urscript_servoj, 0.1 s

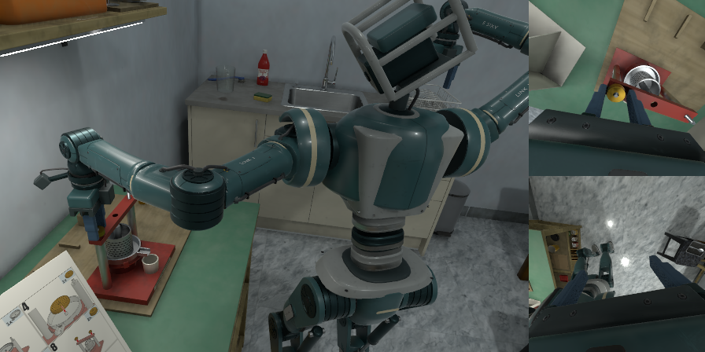R joints 7 134 28 108 -36 101 -147, 292 -297 1291, 0 0 -100, 0 -100 0, 110. L joints 86 135 -87 95 -88 90 -141, 63 671 1009, 0 0 -100, 98 -19 0, 37. Torso joints 426. Base. Camera -639 503 1533, 84 -26 -49, -25 -97 8
servoj([0.1198, 2.3412, 0.4808, 1.8909, -0.6284, 1.7670, -2.5670]) # right
rq_move(0) # right
servoj([1.5093, 2.3511, -1.5194, 1.6527, -1.5287, 1.5766, -2.4617]) # left
rq_move(170) # left
set_torso([0.426])
set_base([0.000, 0.000, 0.0000])

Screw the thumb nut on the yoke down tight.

servoj([1.5091, 2.3525, -1.5195, 1.6517, -1.5288, 1.5770, -2.4669]) # left
rq_move(154) # left
set_base([0.000, 0.000, 0.0003])
